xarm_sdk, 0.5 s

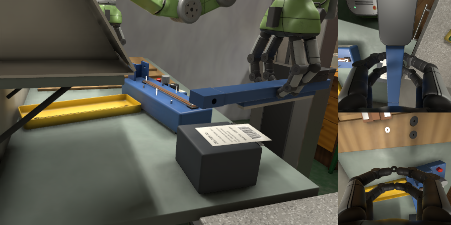R 593 -177 127, 3 6 -100, -95 30 -1, 8, tips 18 -12 131, 18 11 131, -18 6 130, -18 -6 130. L 483 395 160, 0 0 -100, 1 100 0, 29, tips 18 22 146, 18 -23 146, -18 -23 146, -18 22 146. Base. Camera 926 731 292, -50 -79 -35, -85 52 5
right.set_servo_cartesian([592.7, -176.7, 127.0, -179.2, 4.0, -107.4])
right.set_gripper_position(54)
right.move_thumb(18.4, -12.5, 130.9)
right.move_index(18.4, 11.5, 130.9)
right.move_middle(-18.4, 6.4, 129.8)
right.move_ring(-18.4, -6.4, 129.8)
left.set_servo_cartesian([482.7, 395.4, 159.8, -179.9, 0.0, 179.6])
left.set_gripper_position(195)
left.move_thumb(18.1, 22.3, 145.8)
left.move_index(18.4, -22.5, 145.6)
left.move_middle(-18.4, -22.6, 145.6)
left.move_ring(-18.4, 22.2, 145.8)
base.move(0.0, 0.0, 0.0)

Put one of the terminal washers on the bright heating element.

right.set_servo_cartesian([539.5, -54.0, 136.1, -179.9, 3.9, -94.4])
right.set_gripper_position(0)
right.move_thumb(18.4, -9.3, 129.0)
right.move_index(18.4, 6.3, 128.3)
right.move_middle(-18.4, 4.2, 128.3)
right.move_ring(-18.4, -4.2, 128.3)
left.set_servo_cartesian([482.7, 395.5, 161.0, -179.9, 0.1, 179.6])
left.set_gripper_position(96)
left.move_thumb(18.1, -10.8, 128.8)
left.move_index(19.4, 23.4, 117.6)
left.move_middle(-17.4, 23.5, 117.6)
left.move_ring(-17.4, -23.6, 116.9)
base.move(0.1, 0.0, 0.0)
